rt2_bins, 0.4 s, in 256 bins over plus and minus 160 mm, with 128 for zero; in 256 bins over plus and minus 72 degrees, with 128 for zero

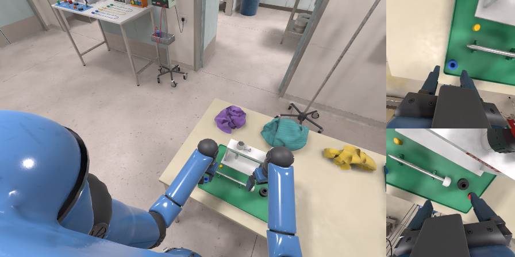R 508 -65 117, 0 0 -100, 59 -81 0, 94. L 460 168 69, 0 1 -100, 0 -100 -1, 52. Base. Camera 98 35 867, 56 30 -77, 47 -88 0

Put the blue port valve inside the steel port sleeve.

0 128 128 128 128 128 128 0 129 124 116 128 128 128 115 128 128 128
